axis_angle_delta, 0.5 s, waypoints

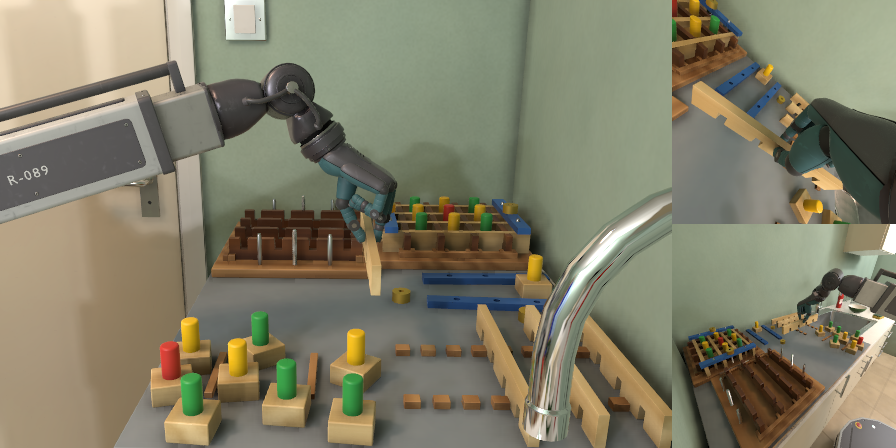R 671 8 1062, 0 -1 -100, 96 -28 1, 0, tips 15 40 121, 16 62 122, 7 32 70, -8 28 65, -17 31 56. Base. Camera 396 -814 1338, 26 92 -29, 96 -27 1

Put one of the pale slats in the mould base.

position: -4.7 18.8 0.0; rotation: 0.85 0.43 0.29 0.4; thumb: 0.1 1.0 -0.4; index: 0.1 -1.1 -0.3; middle: 0.0 0.0 0.0; ring: 0.0 0.0 -0.1; little: 0.1 0.0 0.1
base: 0.0 0.0 0.0
